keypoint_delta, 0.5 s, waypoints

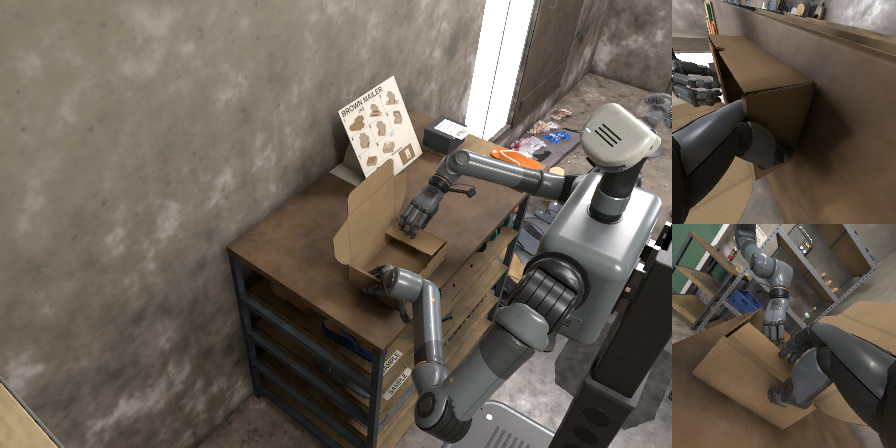R 231 1170 1234, -35 89 -28, -54 -44 -72, 49, tips 17 15 123, 26 79 125, 6 81 125, -15 79 121. L 86 1223 1056, -71 65 29, -56 -26 -79, 4, tips 17 -42 123, 25 -64 124, 6 -62 124, -14 -58 120. Base. Camera 1249, 0 68 73, 100 0 0

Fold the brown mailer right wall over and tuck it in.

R498521452495487594493527591t500500500i500500500m500498500r500500500 L501514499498494504493492497t503475488i499513496m500506497r500501500 B500500500
